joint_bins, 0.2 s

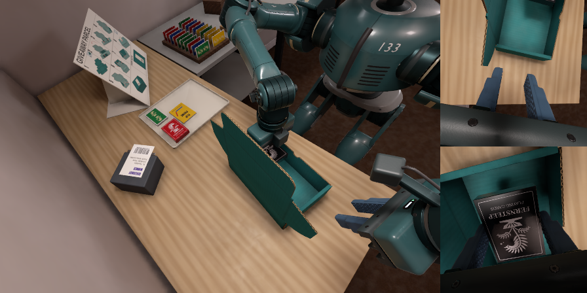R joints 115 11 -107 79 -63 84 -20, 484 -9 114, 0 0 -100, -99 12 0, 65. L joints 106 33 -73 52 111 -110 -66, 553 221 254, -5 -41 -91, -99 12 0, 30. Torso joints 246. Base. Camera 746 175 617, -29 -48 -83, -74 66 -12

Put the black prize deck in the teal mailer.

120 130 124 129 122 121 125 128 128 128 128 128 128 128 128 70 128 128 128 128
